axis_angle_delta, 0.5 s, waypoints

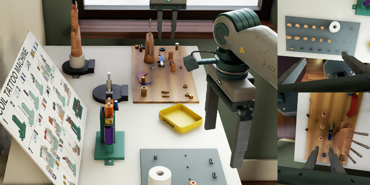R 404 -576 81, 0 0 -100, 97 -23 0, 36. L 527 194 178, 0 0 -100, 0 -100 0, 128. Base. Camera 914 925 767, -23 -83 -50, -97 25 1

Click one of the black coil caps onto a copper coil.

right position: -0.3 -5.0 -4.2; rotation: -0.93 -0.36 -0.05 0.3
left position: 0.0 0.0 0.0; rotation: -0.91 0.39 -0.11 0.1
base: 0.0 0.0 0.0
